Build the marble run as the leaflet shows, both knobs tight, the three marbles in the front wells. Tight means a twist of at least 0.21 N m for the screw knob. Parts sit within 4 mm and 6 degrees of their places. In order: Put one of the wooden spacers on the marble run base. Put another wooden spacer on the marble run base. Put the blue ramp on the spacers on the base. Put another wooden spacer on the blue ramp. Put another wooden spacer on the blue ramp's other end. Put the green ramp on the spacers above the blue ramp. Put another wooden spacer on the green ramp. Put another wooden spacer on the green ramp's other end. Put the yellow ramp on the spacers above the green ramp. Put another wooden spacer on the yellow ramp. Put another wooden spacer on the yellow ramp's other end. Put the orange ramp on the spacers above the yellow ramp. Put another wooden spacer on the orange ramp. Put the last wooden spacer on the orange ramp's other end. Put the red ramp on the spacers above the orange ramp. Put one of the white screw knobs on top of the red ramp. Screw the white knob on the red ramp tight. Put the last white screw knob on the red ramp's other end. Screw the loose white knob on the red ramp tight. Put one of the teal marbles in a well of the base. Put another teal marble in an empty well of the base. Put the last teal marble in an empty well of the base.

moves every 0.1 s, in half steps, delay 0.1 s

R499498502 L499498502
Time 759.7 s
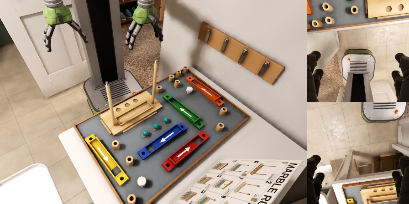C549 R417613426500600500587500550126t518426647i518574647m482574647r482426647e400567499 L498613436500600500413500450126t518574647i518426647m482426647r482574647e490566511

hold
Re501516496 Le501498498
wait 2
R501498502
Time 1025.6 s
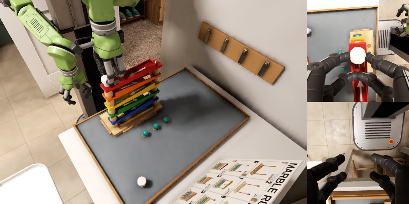C549 R428657390495600507579500561044t518470646i518530647m482530646r482470647e378569436 L474598361500600500450500587021t518518646i518481645m482495641r482505641e489557433

L504498493499554502500e502496494
L502498494499554502500e502496494
L502498492498554499500
L502496492498554499500
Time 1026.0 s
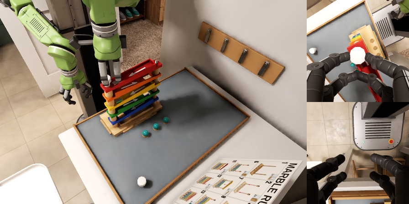C549 R428657390495600507579500561044t518470646i518530647m482530646r482470647e378569436 L475598359500600500488500599021t518518646i518481645m482495641r482505641e489556432

Re500502500 L500496494500554500500e500494494
L498498493500554500500
L498496493500554500500
Re500502500 L498496493499554502500e498494493
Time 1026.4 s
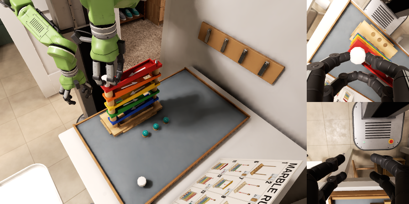C549 R428657390495600507579500561044t518470646i518530647m482530646r482470647e378569436 L475598357500600500529500596021t518518646i518481645m482495641r482505641e489556430

L497498495499554502500
L495498495500554500500
L495496495500554500500
L495496496500554500500e498500493
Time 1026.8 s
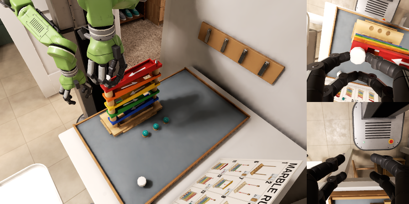C549 R428657390495600507579500561044t518470646i518530647m482530646r482470647e378569436 L474598356500600500564500577021t518518646i518481645m482495641r482505641e488556428

L495498496500554500500
Re500502500 L492496498499554502500e497494495
L492496498499552502500e499494498
L494496500500552500500e497496497
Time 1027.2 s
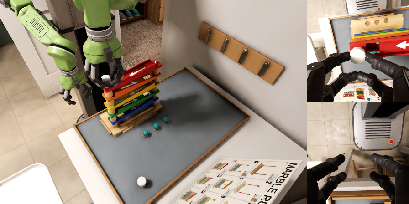C549 R428657390495600507579500561044t518470646i518530647m482530646r482470647e378570436 L472598354500600500589500545021t518518646i518481645m482495641r482505641e488556427

L492496500500554500500
L492498500500554500500
L493496502500554500500
Re499500502 L493496502500554500500e498492501
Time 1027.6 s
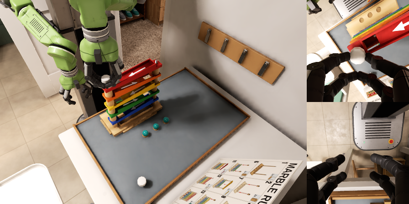C549 R428657390495600507579500561044t518470646i518530647m482530646r482470647e378570436 L470598354500600500600500506021t518518646i518481645m482495641r482505641e487557426

L493498504500554500500
L493496504500554500500
L501498502500500500500
hold
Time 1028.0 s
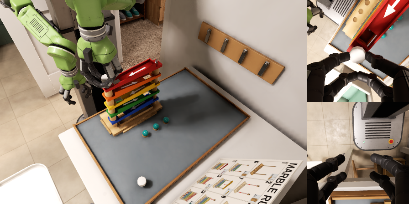C549 R428657390495600507579500561044t518470646i518530647m482530646r482470647e378570436 L469598354500600500596500472021t520518646i518481645m482495641r482505641e486557426

L503500503
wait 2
Lt500469483i500544473m500528481r500472481
Lt500484494i500523491m500515493r500486493
Lt500501500i500501500m500501500r500499500
Li500499500m500499500r500501500
Lt500501500i500499500
Lt500501499i500499499m500499499r500501499
Lt500503500i500498500m500498500r500502500
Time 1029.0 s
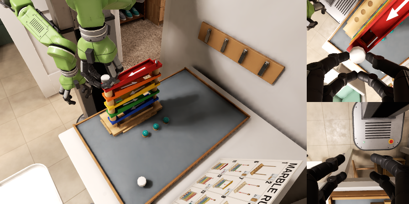C549 R428657390495600507579500561044t518470646i518530647m482530646r482470647e378570436 L469598354500600500598500481026t518520646i518478646m482493642r482507641e487556426

Lt500508500i500493500m500487503r500513503
Lt500507501i500493501m500484504r500516504
Lt500504501i500496501m500485504r500515504
Li500500501m500491502r500509502
Li500502500m500495501r500505501
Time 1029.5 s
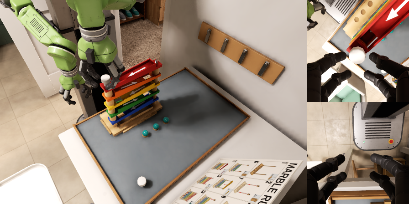C549 R428657390495600507579500561044t518470646i518530647m482530646r482470647e378570436 L469598354500600500598500481040t518527646i518471647m482479645r482521645e487556426

Lr500503501
Lm500498501
hold
Lt500499500i500501500
Lt500493500i500506500m500506500r500494500
L499498504t500488500i500512500m500512500r500489500
L498498506t500488500i500512500m500513500r500488500
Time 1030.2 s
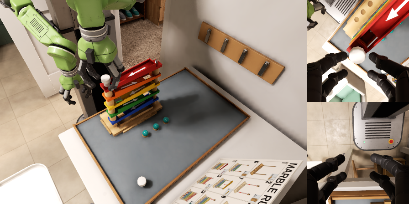C549 R428657390495600507579500561044t518470646i518530647m482530646r482470647e378570436 L469598354500600500598500481035t518525647i518474647m482474647r482526647e487556426

Lt500496498i500507498m500507498r500494498
Lt500483492i500524489m500521490r500479490
Lt500472484i500539476m500533478r500467479
Lt500467481i500544471m500534475r500465476
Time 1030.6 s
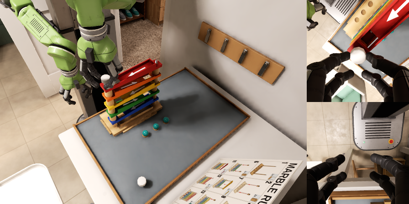C549 R428657390495600507579500561044t518470646i518530647m482530646r482470647e378570436 L469598354500600500598500481023t518520647i518481647m482489644r482512644e487556427

L499498502500508500500m500527481r500473482
L497498503500522500500t500466481i500545470m500529481r500471481
L495498505498530499500
L495498505498532499500e499500502
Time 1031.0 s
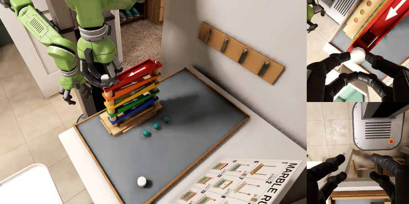C549 R428657390495600507579500561044t518470646i518530647m482530646r482470647e378570436 L469598354500600500597500474021t519518646i518481646m482495640r482505640e486556426

L495498505500532500500
L495498505500534500500i500546470m500529479
L497498503500526500500
hold
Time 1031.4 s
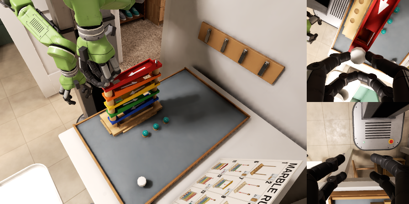C549 R428657390495600507579500561044t518470646i518530647m482530646r482470647e378569436 L468598355500600500588500453021t520518646i518481646m482495641r482505641e486557427

hold
hold
Lt498468483i501544473m500528481r500472482
L499498502500504500500t499483493i501524490m500515492r500485492
Lt500501500i500501500m500501500r500499500
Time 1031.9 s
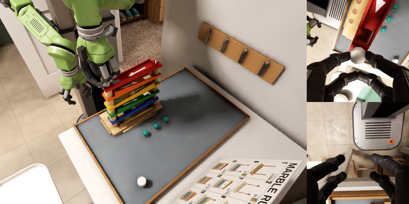C549 R428657390495600507579500561044t518470646i518530647m482530646r482470647e378569436 L468598355500600500586500450021t521518646i518481646m482495641r482505641e486557427

Li500499500m500499500r500501500
Lt500501500i500498500m500499500r500501500
Lt500501499m500499499r500501499
Lt500502500i500497500m500498500r500502500
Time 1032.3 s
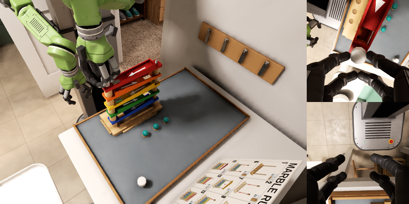C549 R428657390495600507579500561044t518470646i518530647m482530646r482470647e378569436 L467598355500600500586500448026t521521646i518479647m482493642r482507642e486557427

Lt498507500i500494500m500487503r500513503
Lt498507500m500484504r500515504
L501500502t498504500m500485504r500515504
Lt499500500m500490502r500509502
Lr500505501
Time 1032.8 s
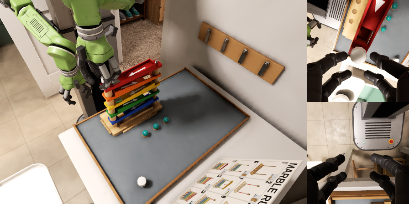C549 R428657390495600507579500561044t518470646i518530647m482530646r482470647e378569436 L467598355500600500585500448039t519528646i518474647m482479645r482521645e486557427

Lr500503501
hold
hold
L501480511500498500500t500503500i500497500m500496500r500504500
L504464524500494500500
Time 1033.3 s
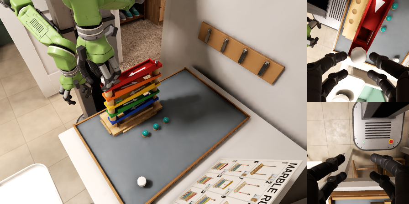C549 R428657390495600507579500561044t518470646i518530647m482530646r482470647e378569436 L467598355500600500585500448038t519527646i518473647m482474646r482526647e486557427

L509472557502488501500
L513490587502480501500
L516502604502474499500e522510591
L519510609502472499500e524518592
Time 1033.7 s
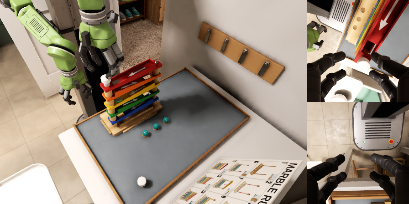C549 R428657390495600507579499561044t518470646i518530647m482530646r482470647e378569436 L469593366500600500590500456044t519530646i518470647m482470646r482530647e488554437

Re498502501 L525524605504472499500e526522594
L531538598504470499500
L535552589504470499500
L537562583504470499500
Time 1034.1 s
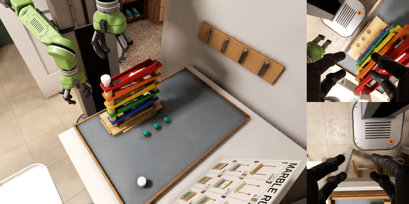C549 R428657391495600507579500561044t518470646i518530647m482530646r482470647e378570436 L474597388500600500597500476044t519530646i518470647m482470646r482530647e494559458

L538568581504470499500
L538570579504470501500
Re500498500 L539570577504472501500e512534584
Re500496500 L537570577504472499500e506542581
